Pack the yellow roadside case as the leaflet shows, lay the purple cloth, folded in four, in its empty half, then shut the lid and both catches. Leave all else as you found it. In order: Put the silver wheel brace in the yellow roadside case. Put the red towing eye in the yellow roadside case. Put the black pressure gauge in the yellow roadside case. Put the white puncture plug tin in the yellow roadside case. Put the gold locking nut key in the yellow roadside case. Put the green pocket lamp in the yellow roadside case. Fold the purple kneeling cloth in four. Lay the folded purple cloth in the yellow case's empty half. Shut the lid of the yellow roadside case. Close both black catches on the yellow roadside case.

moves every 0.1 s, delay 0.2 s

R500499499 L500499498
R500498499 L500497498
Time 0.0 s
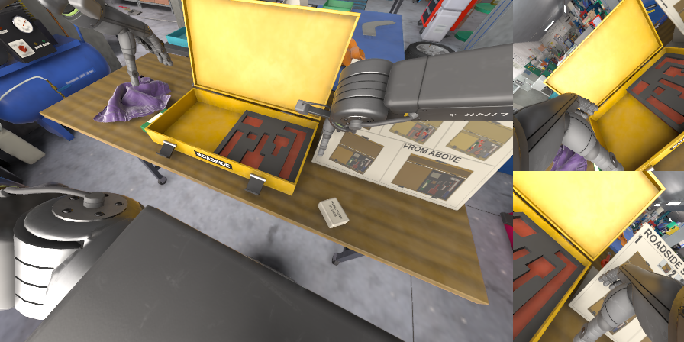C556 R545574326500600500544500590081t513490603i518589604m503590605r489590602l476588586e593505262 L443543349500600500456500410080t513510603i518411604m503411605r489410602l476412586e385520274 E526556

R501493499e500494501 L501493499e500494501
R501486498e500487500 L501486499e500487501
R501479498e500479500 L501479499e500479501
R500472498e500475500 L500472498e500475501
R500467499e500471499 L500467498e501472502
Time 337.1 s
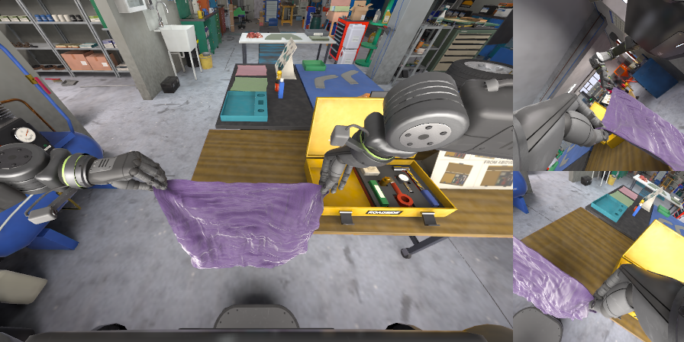C548 R537573303479591466502535593000t513535604i515542605m505537605r489538602l477539592e617522267 L449573305558580515421560487000t512468605i515459605m505461606r490461603l477460592e371546233 E500548

R501525554520500500500 L501526554512492500500
R501512563527500500500 L502514563515491499500
R502506567530500500500 L502508569517490499500
R502504569531500500500e491510516 L502506570517489498500
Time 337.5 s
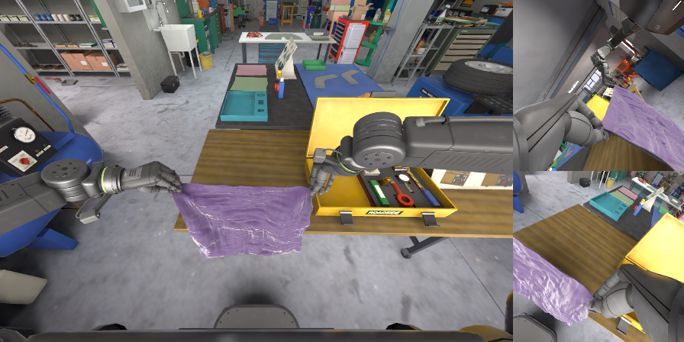C548 R537587316479594474502527596000t513535604i515542605m505537605r489538602l477539592e615527273 L449587317557579523421560487000t512468605i514459605m505461606r490461603l477460592e372550241 E500548

R502507569530500499500e491513518 L502508571517488498500
R501509569528500499500e487516522 L502511570516487497500
R501514568526500500500e486521523 L502515570515486497500e524548536
R501516568524500500500e484524525 L501517569514486496500e530555534
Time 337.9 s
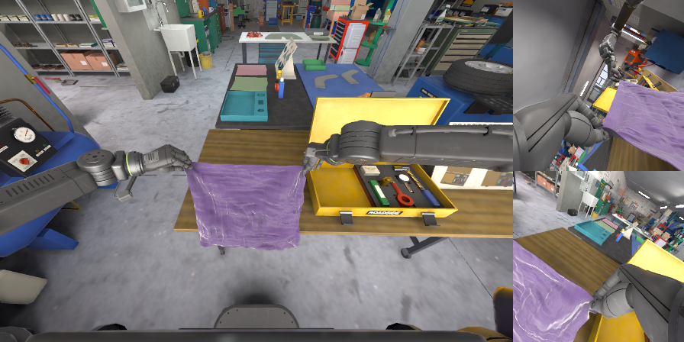C548 R538590339480598505502495600000t513535604i515542605m504537605r489538602l477539592e613530278 L450590341555572543424564489000t512468605i515459605m505461606r490461603l477460592e375557255 E500548

R502519568523500500500e482528525 L501519569513485495500e538560533
R502520567522500500500e479532525 L501521568513485495500e546560532
R502523563520500500500e478536524 L501524564512485495500e553558531
R501526558518500500500e477538522 L501527558511485495500e558554528
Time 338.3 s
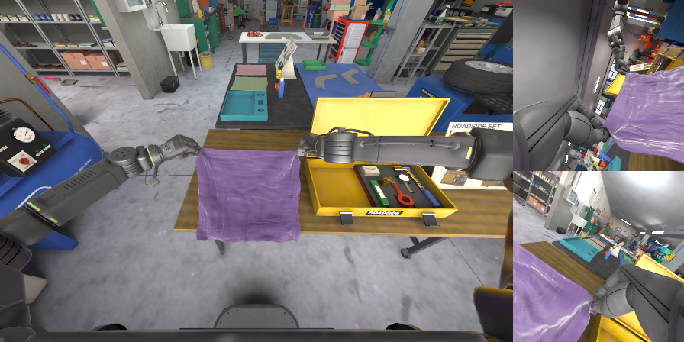C548 R538595362480594529502471596000t513535604i515542605m504537605r489538602l477539592e608537285 L451595364551562560429569489000t512468605i515459605m505461606r490461603l477460592e384573266 E500548

R501531548514500500500e477539519 L501533547508486496500e559548522
R501535537511500500500e478538515 L501538536506487496500e556541517
R501533526 L501536525504489497500e547530513
R501527518505501501500 L501530516503491498500
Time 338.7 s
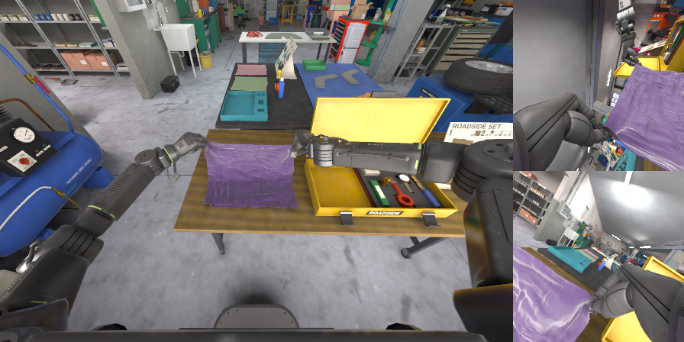C548 R538605381480587545501455589000t513535604i515542605m504537605r489538602l477539592e601548292 L451604383544552574434574487000t512468605i515459605m505461606r490461603l477460592e401591275 E500548

R501516511 L501518509
hold
R500501501501500500500
hold
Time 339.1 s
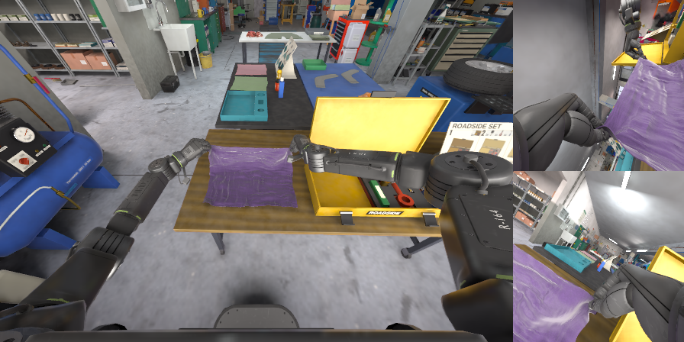C548 R539614387480585549502451587000t513535604i515542605m504536605r489538602l477539592e595557295 L451614389538549579437576484000t512468605i514459605m505461606r490461603l477460592e413599278 E500548

hold
hold
R501499499
hold
hold
L500498499
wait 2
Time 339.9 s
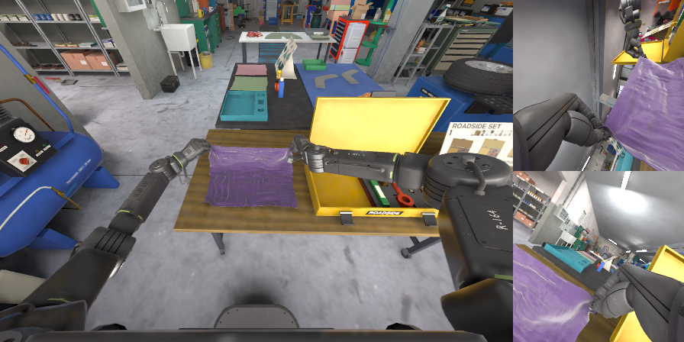C548 R539614388480585549501450587000t513535604i515542605m504536605r489538602l477539592e595558296 L451614389538549579437576483000t512468605i514459605m505461606r490461603l477460592e414599279 E500548

L500499499
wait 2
R500495493501500500500 L500495493501501501500
R500491485502500500500 L500491485502503503500
R500490472503500500500 L499488473504506506500
R501494461503500500500 L499489463505509509500
R501507457e519508484 L500501458504511511500
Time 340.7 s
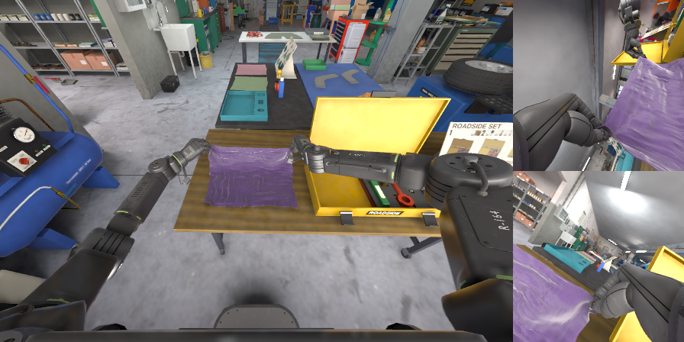C548 R539613386480585550501450586000t513535604i515542605m504536605r489538602l477539592e596558295 L451613388538548579436575484000t512468605i514459605m505461606r490461603l477460592e413599277 E500548

R501521458502500501500e514514486 L501516458502511512500
R500531460 L501528460500510512500
R500536461 L500534462499510513500e485499481
R500537461 L500536462499510513500e487499482
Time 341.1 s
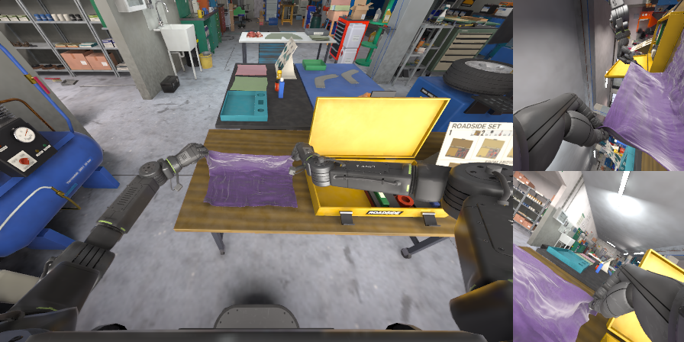C548 R539614374481583552502447585000t513535604i515542605m504536605r489538602l477539592e603559290 L451612376540549577427568495000t512468605i515459605m505461606r490461603l477460592e404600270 E500548

R500537461 L500536462499509513500e487498483
R500537461 L501536462500509513500e489499483
R501537461 L501536463500509513500
R501538461 L501535463499510513500
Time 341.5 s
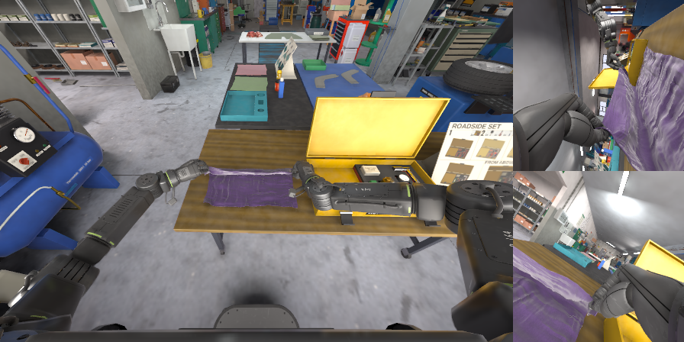C548 R539626362480583553502447585000t513535604i515542605m504536605r489538602l477539592e605567286 L451624364540556573418557502000t512468605i515459605m505461606r490461603l477460592e400600263 E500548

R501537461 L500534463499509513500
R500530461e501518490 L500528462499508510500
R500522461 L500520462499505507500
R500513465 L500511466500503504500
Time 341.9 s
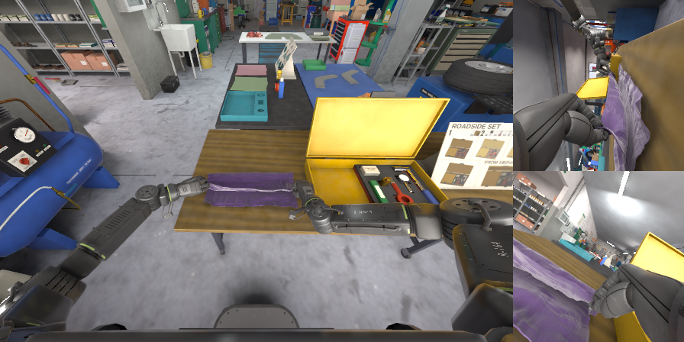C548 R539638349480583553502447585000t513535604i515542605m504536605r489538602l477539592e606575281 L451636352539562568411544511000t512468605i515459605m505461606r490461603l477460592e396600257 E500548

R500506471 L500505472
R500502481 L500501482500501501500
L501500490
hold
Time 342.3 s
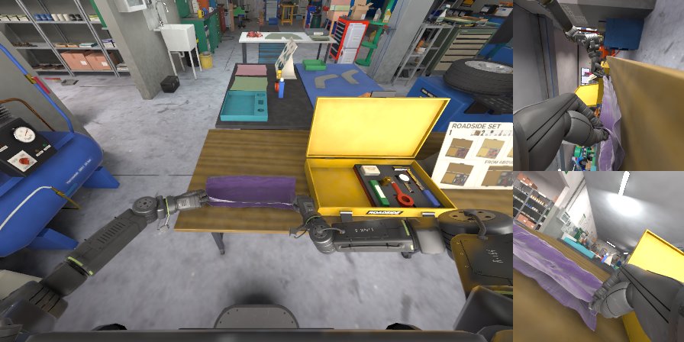C548 R539644338480583553502447584000t513535604i515542605m504536605r489538602l477539592e607578278 L451641341538564567409538514000t512468605i515459605m505461606r490461603l477460592e392599250 E500548

hold
L500499499
hold
R500499500 L500499501
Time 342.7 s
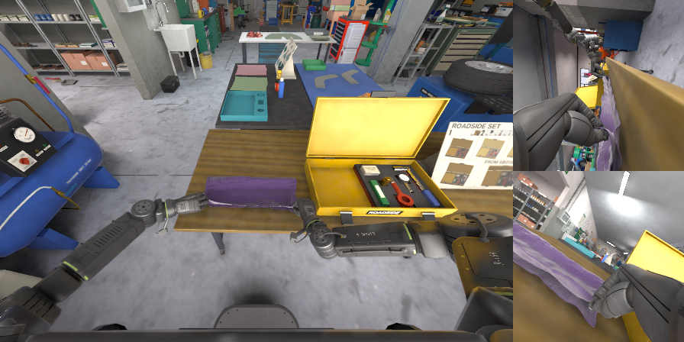C548 R539644336480583553502447585000t513535604i515542605m504536605r489538602l477539592e608579277 L451641339538565566409538515000t512468605i515459605m505461606r490461603l477460592e392598248 E500548

R500499502 L500499505
R500499505 L501499506t502482493i502508497m499504497r499498500l499497500
R501500507 L503499503t501499498i503495501m498490500r499490501l497490502e501498506
R501499506t501515494i502490496m499499499r500503500l499503500 L504498499t501517500i502476502m498472502r499476501l498475502
Rt500499499i502503500m499513502r499510501l497512502 L504498497t500524499i501474500m500471500r499473501l500474500
